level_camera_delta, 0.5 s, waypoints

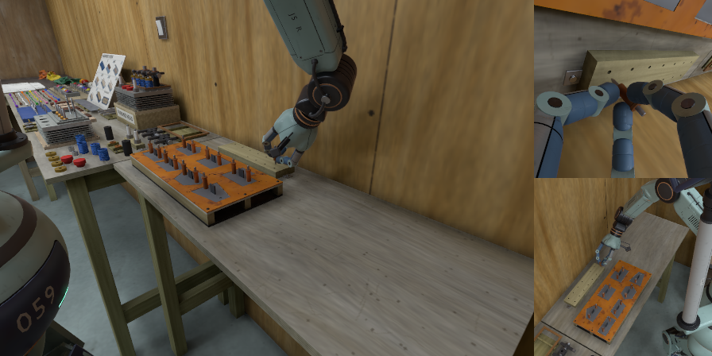R 22 258 694, -35 73 59, -38 -68 62, 9, tips 0 -12 146, 11 6 147, -10 6 146. Base. Camera 289, -1 42 91, 100 2 0

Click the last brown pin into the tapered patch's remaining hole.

R497511505500500500497t500500500i497500499m502500500
